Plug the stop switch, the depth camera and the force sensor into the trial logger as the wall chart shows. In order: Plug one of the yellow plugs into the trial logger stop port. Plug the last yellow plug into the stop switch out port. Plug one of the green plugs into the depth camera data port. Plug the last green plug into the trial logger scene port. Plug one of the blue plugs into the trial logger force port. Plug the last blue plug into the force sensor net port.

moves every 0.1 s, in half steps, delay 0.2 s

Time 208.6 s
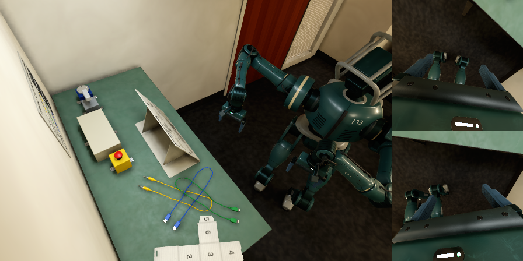C552 R560732440501600500420500560110e579673512 L629722362501600500419501559110e691698334

hold
R500494500 L500494500
R500480500e500482500 L500480500e500482500
R500468500e500464500 L500466500e500466500
R500464500e500460500 L500464500e500462500
R500474500e500472500 L500476500e500472500
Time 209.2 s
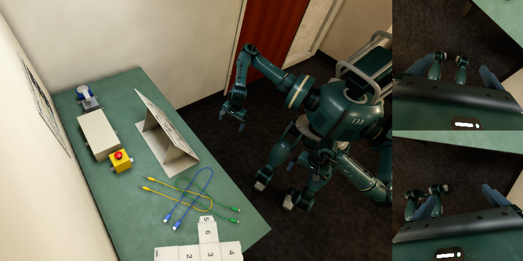C552 R560729440501600500420500560110e579671512 L629718362501600500419501559110e690696334

hold
L500498500
hold
L500498500
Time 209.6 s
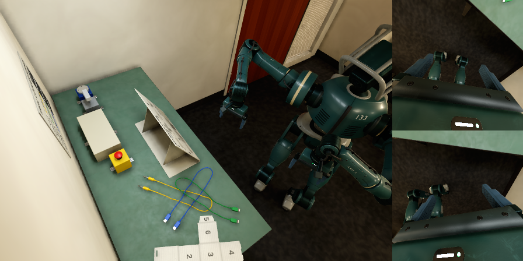C552 R560725440501600500420500560110e579665512 L629714362501600500419501559110e691690334

hold
R502498498498502498500
R505496485486506493500
R506494466470512486495
R510488444452520478500e515504521
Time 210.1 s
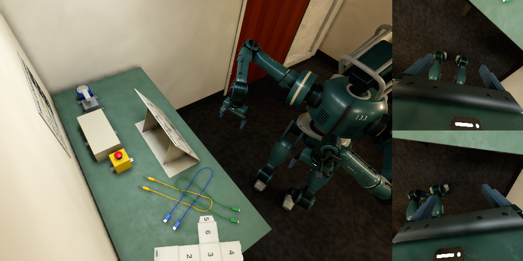C552 R560725439502600498420502561110e579665512 L629714362501600500419501559110e691691334

R513478423439526469493e518498523
R509468406430530463500
R504462392425534458495
R501460379423538452500
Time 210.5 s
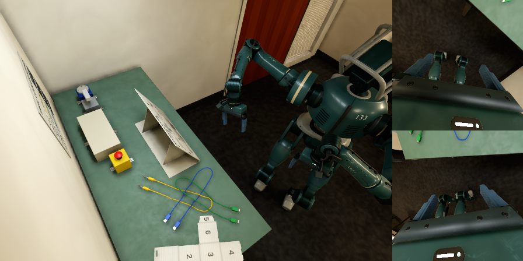C552 R562721425516590461435540565101e581667516 L629714362501600500419501559110e691690334

R500462367428538447495
R502468356437536441500
R502470350444534435495
R506468349453530431500 L500500500
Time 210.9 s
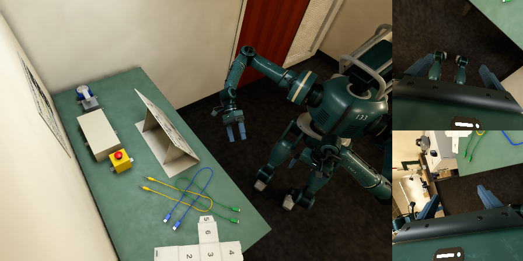C552 R563713398524548416475587542091e578677515 L629714362501600500419501559110e691690334

R509466350463526428495e469632392
R514462353476518432500e478610376
R522460362490506439495e478556370
R531456376506492454500e475498374
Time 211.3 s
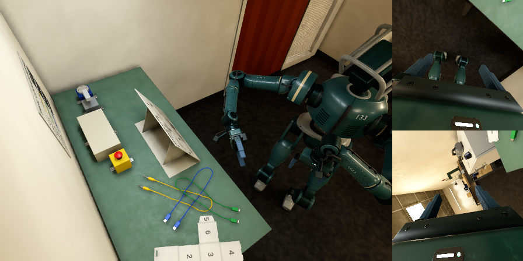C552 R564707366519508402529595513081e569702497 L629714362501600500419501559110e691690334

R535458393521482468495e477460382
R535460422542476484500e482434395
R532464452556474495495
R522468489569480507500
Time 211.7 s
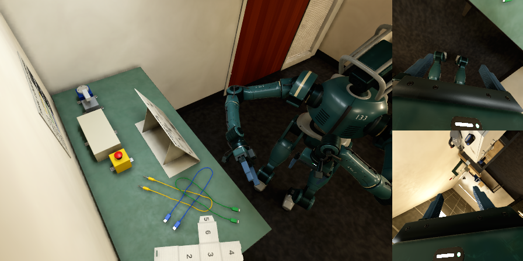C552 R570698341528510405555580524071e564705470 L629714362501600500419501559110e691690334

R515472521575486514495
R507472548580494519500
R501472567583504524495
R493464588585512530500
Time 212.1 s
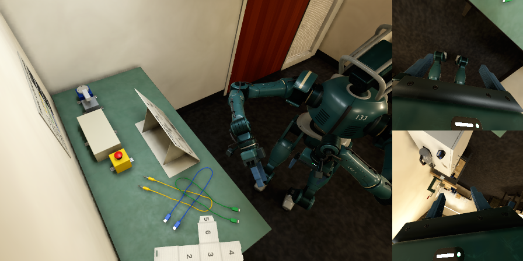C552 R575691340538556427545558568061e563685453 L629714362501600500419501559110e691690334

R490456599581520531495
R491454596571524531500e537410473
R493456586560524527495e536424479
R497464566546520520500e532442487
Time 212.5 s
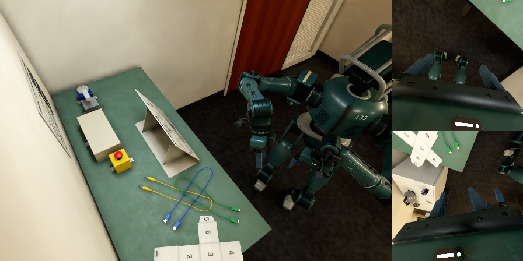C552 R573683359516594471547519586051e569663445 L629714362501600500419501559110e691690334

R498474546532514515500e526456490
R499488523516506509500e516476496
hold
hold
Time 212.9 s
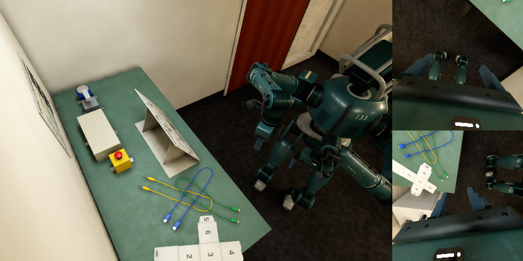C552 R572675371501600498557501582046e576650442 L629714362501600500419501559110e691690334

hold
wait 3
R502502498
hold
hold
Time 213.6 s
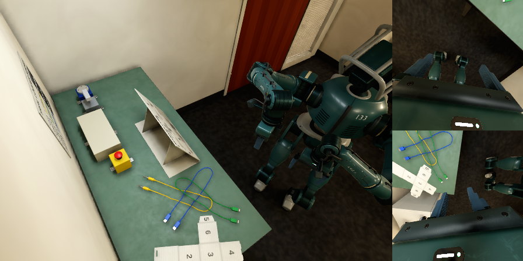C552 R572675372500600500557500582046e576649442 L629714362501600500419501559110e691690334

hold
R501512485e505496493 L499508480500510500496e512492491
R501528469e510496479 L498518457500522500488e527482484
R503542450e514506462 L497528435500534500500e534474480
R502554436500500498500e517518447 L497532425500546500491e536470479
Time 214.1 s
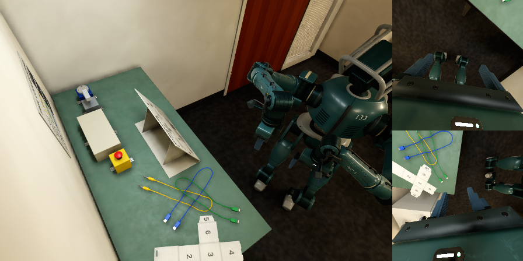C552 R572676371500600500557500582046e577648441 L629715361501600500421501561106e691690334

R500558430 L497532423500554500500
R501558432500500500500 L498530427498556502491
R501552442 L498530429498556502500
R501542452 L498528431500556500491
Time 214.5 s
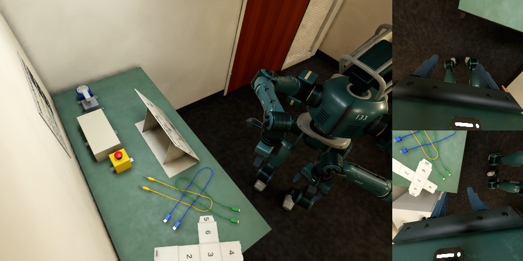C552 R572687358501600500557500582046e580652430 L628721345501600500444501583089e698685330

R500530463 L497528433500556500500
R500522473 L495528433498556500490e505486497
R501512485 L496530431498556500500
L498526431498556500491
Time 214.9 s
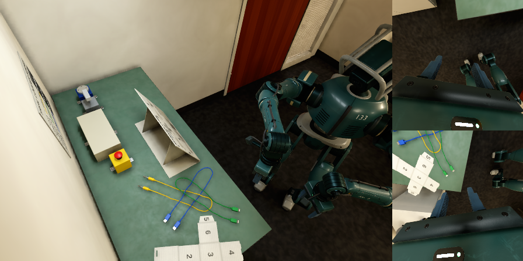C552 R572696348500600500557499582046e585657420 L628727332500600500478500598072e701688329

L498530431498556500500
L496530429498552500495
L497528435500544500500
L497524441500536500497
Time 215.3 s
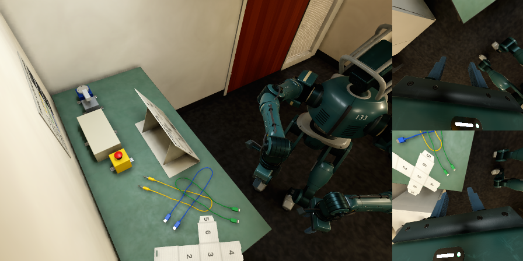C552 R572698346500600500557500582046e586658418 L627734315500600500525500597054e700687329

L498520453498528500500
L498516466498518500500
L500508482498510500500
hold
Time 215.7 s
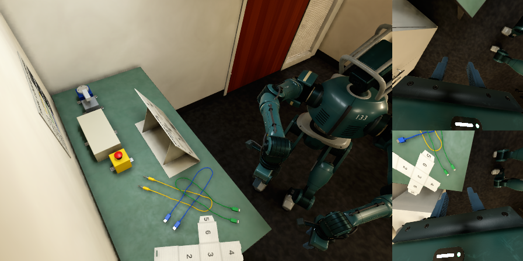C552 R572698346500600500557500582046e586658418 L626739303500600500550499586046e695688332

L500500500
hold
hold
hold
R500498500
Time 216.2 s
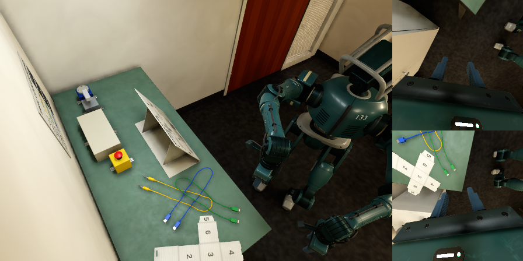C552 R572698346500600500557500582046e586658418 L626740300500600500554500584046e694689332

hold
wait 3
B500498500
B501495501
B502493501
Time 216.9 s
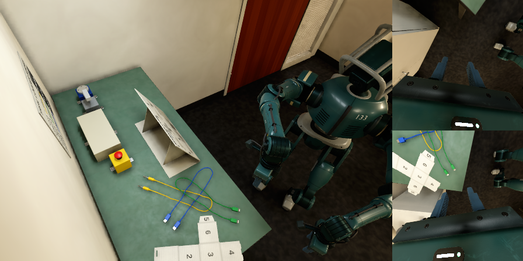C552 R572698346500600500557500582046e586658418 L626740300500600500554500584046e694689332

B502490502
B503488502
B503486502
B504484502
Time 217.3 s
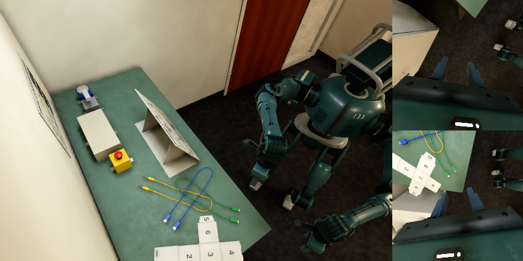C552 R570698347500600500556500583046e584658419 L624740301500600500554500584046e692689333

B504481503
B505479504
B505477504
B506476504
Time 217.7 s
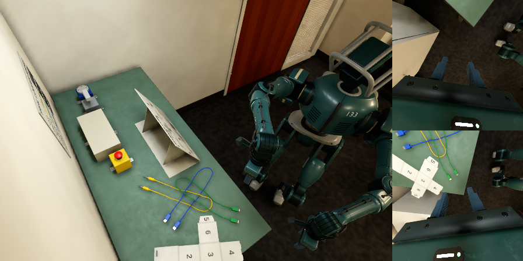C552 R563698349500600500556500583046e577658421 L618740304500600500553500585046e686689336

B506474504
B506472505
B507469505
B507468505
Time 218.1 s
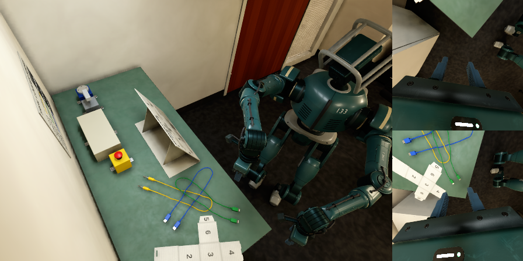C552 R554698351500600500555500584046e568658424 L609740307500600500552500585046e678689340

B508467506
B508466506
B508465506
B508464506
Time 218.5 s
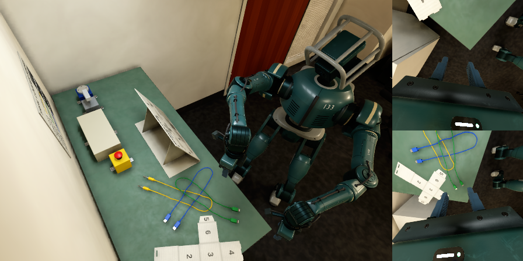C552 R543698355500600500553500585046e555658427 L598740312500600500550500586046e666689346

B509462506
B509461506
B509461507
B509460507
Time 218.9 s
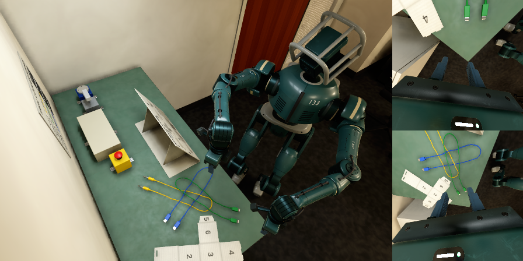C552 R529698359500600500552500586046e541658431 L586740316500600500549500587046e653689352

B509460507
B509460506
B509460506
R500500500 B509460507
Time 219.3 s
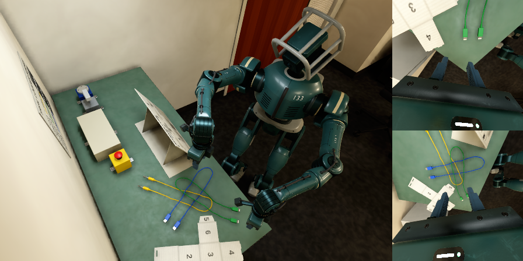C552 R516698362500600500550500587046e525658435 L574740321500600500547500588046e639689358

B509460507
B509460507
B509460506
B509461506
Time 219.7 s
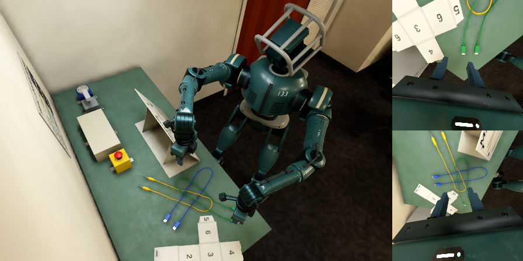C552 R500698366500600500548500588046e509658439 L558740326500600500545500589046e624689364

B509463506
B509464506
B508464506
B508465506
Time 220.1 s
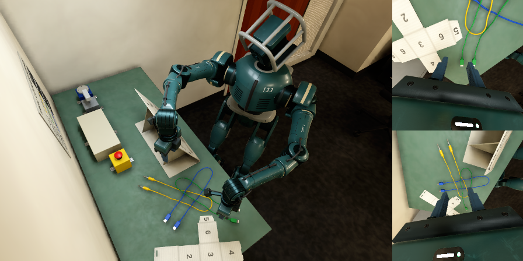C552 R485698369500600500546500589046e493658442 L544740330500600500544500590046e610689369

B508466506
B507468505
B507470505
B506472505
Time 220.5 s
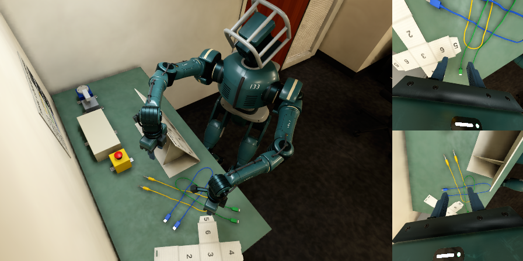C552 R474698371500600500545500589046e478658445 L534740333500600500542500591046e597689374

B506473505
B506475504
B506477504
B505479503
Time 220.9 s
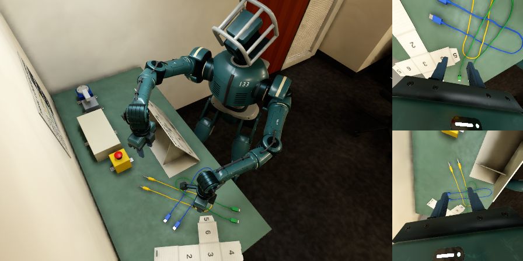C552 R462698373500600500544500590046e466658447 L522740336500600500541500591046e586689378

B504481503
B503483503
B503486503
B503488502
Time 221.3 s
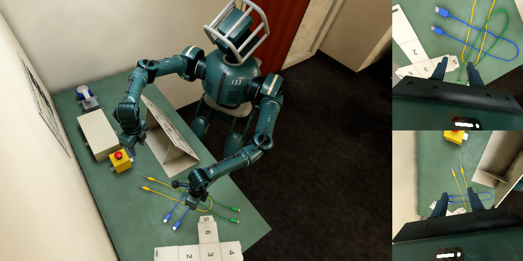C552 R454698375500600500543500590046e458658448 L515740338500600500540500592046e578689380

B503490501
B502492501
B501495501
hold
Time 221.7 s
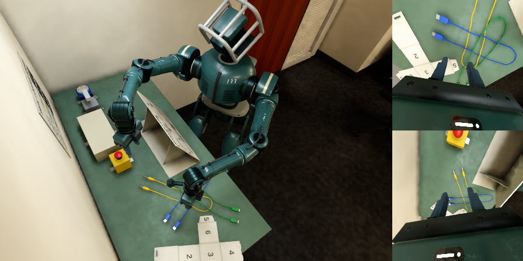C552 R450698375500600500542500591046e452658449 L511740339500600500539500592046e573689382

hold
hold
hold
Re505488503
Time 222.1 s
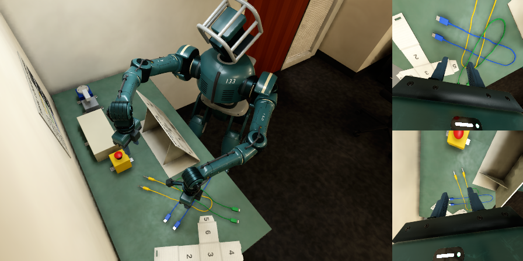C552 R450698375500600500542500591046e451658449 L510740339500600500539500592046e572689382

Re509480504
Re509480504
hold
hold
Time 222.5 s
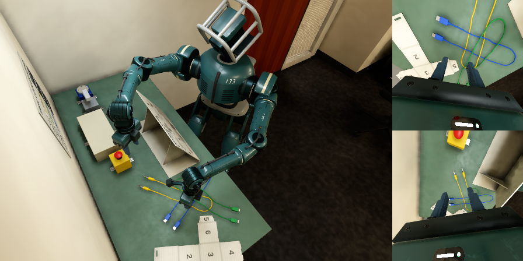C552 R449698375500600500542500591046e452656449 L510740339500600500539500592046e572689382

hold
R506524501
R511550504
R515580505e476518510
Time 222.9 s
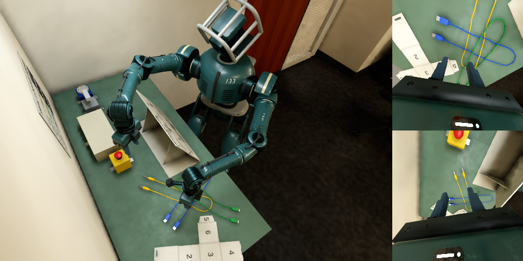C552 R450698375500600500542500591046e453655450 L510740339500600500539500592046e572689382

R522600505
R526616506
R524620507
R524624507e488544492
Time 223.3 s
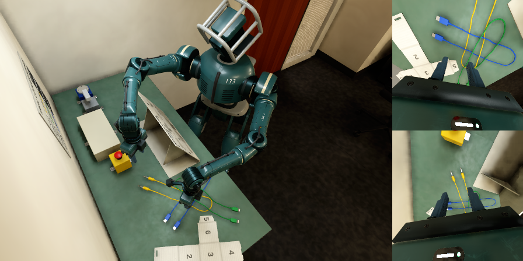C552 R454717376500600500542500591046e448659451 L510740339500600500539500592046e572689382

R526622506e495544489
R526618506500498500500e499548488
R522608505e503548487
R517596504
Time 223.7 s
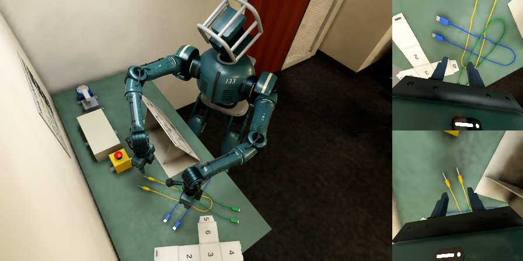C552 R459740378500600500542500591046e445669450 L510740339500600500539500592046e572689382

R511580504
R504560501
R502540500
R500520500
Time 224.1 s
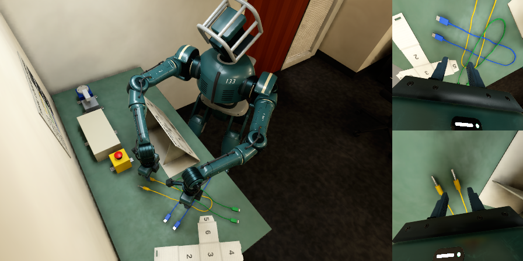C552 R463763379500600500541499591046e446679447 L510740339500600500539500592046e572689382

R500506500
hold
R500500500
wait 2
R500502500500498500494
R500506500500492500500
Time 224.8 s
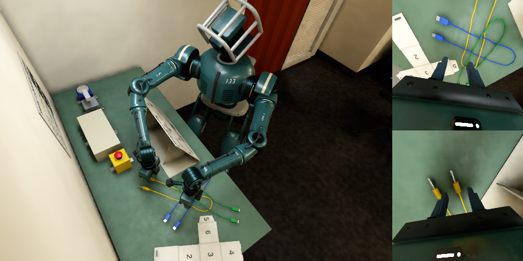C552 R463767379500600500541500591046e447683446 L510740339500600500539500592046e572689382

R500508502500488500495
R498510502500488500500
R498510502500490500500
R500510500
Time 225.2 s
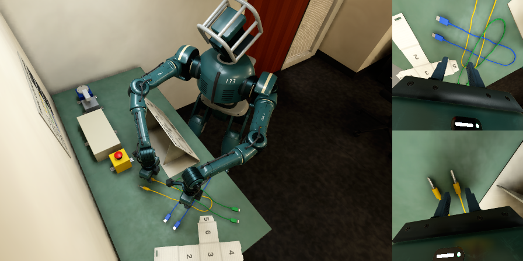C552 R463768379500600500536500593035e447683446 L510740339500600500539500592046e572689382

R500508500
R500508500
R500510500
R500510500
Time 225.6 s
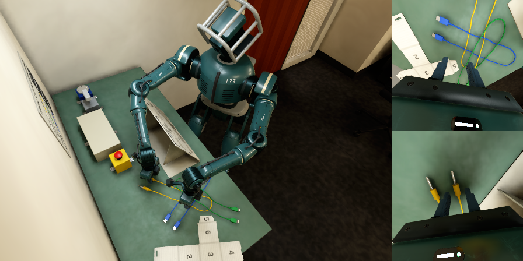C552 R463770379500600500532500595035e447685446 L510740339500600500539500592046e572689382

R500510500
R500508498
R500508498
R500508500
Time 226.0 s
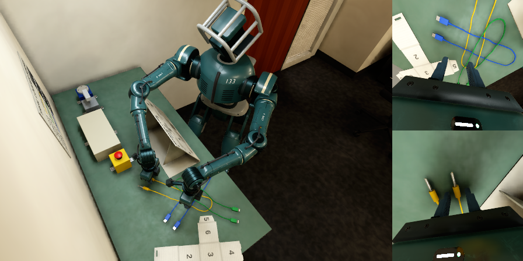C552 R463772379500600500532500595035e447686446 L510740339500600500539500592046e572689382

R500508502
R500508500
R500510500
R500500500
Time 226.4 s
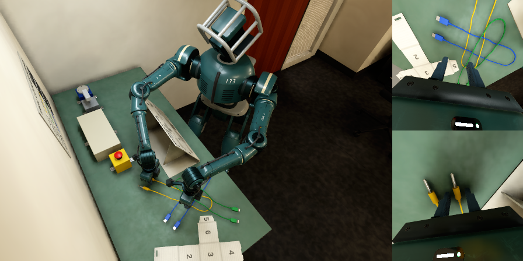C552 R462774379500600500532500595035e447687446 L510740339500600500539500592046e572689382

hold
hold
hold
hold
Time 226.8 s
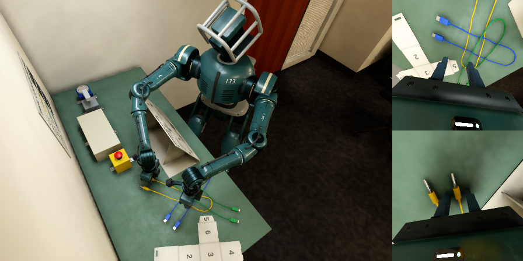C552 R462774379500600500532500595035e447687446 L510740339500600500539500592046e572689382

hold
hold
R500498500500500500465
hold
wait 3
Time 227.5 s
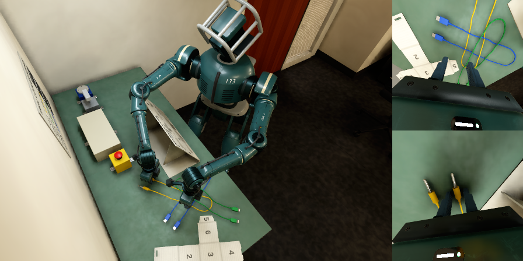C552 R462774379500600500532500595023e447687446 L510740339500600500539500592046e572689382

hold
hold
hold
R500476500 L516500509500492500500
R500450500500498500500 L533500517500482500500
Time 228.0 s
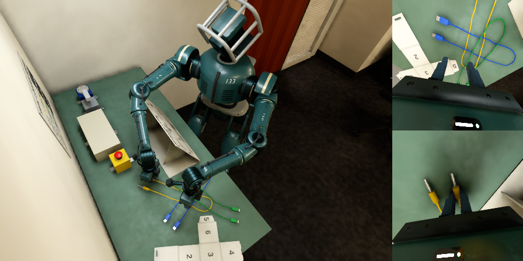C552 R462774379500600500532500595012e447687446 L510740339500600500539500592046e572689382

R503418493498494500500 L549500524500472500500
R505398487500488500500e502446502 L556500528502464502500
R505384478500484502500e512444497 L560500529502460502500
R508380473500482502500e519450494 L558500530502460500500
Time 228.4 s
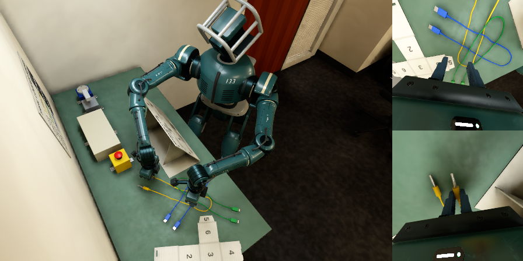C552 R463764379500600499530500595012e445682447 L516740343500600499528501596046e582690380

R506380472500482500500e524454490 L549500528502466500500
R506380472500482500500e532452489 L544500523502472500500
R508384473500482500500 L537500518500478500500
R509392475500482500500 L528500514500486500500
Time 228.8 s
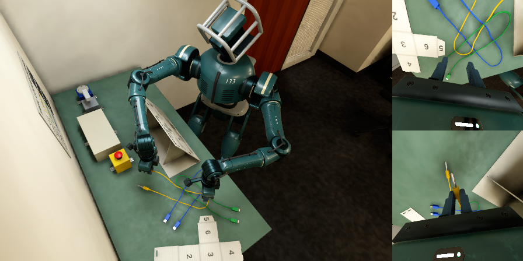C552 R464738373500600500518501598012e449670446 L529740349500600500499500600046e597692378

R505408478500486500500 L514500509502494500500
R504424483500490500500 L505500503502498500500
R503444487500494500500
R502462491
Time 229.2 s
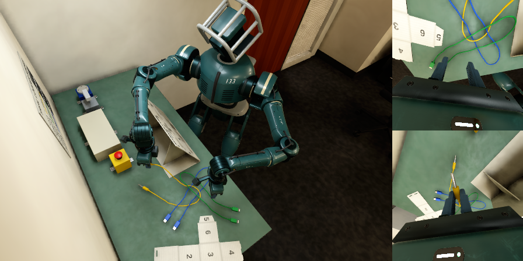C552 R465715368500600500506501600012e458663443 L535740352500600500488500599046e604693379

R501480494500498500500
R500494498
hold
hold
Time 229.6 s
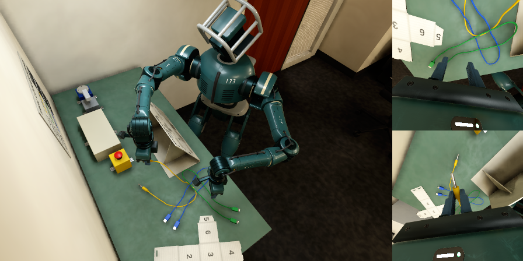C552 R466705365500600499502501600012e464661440 L535740352500600500488500599046e604693379

B500500499
B502500492
B505500479
B508500464
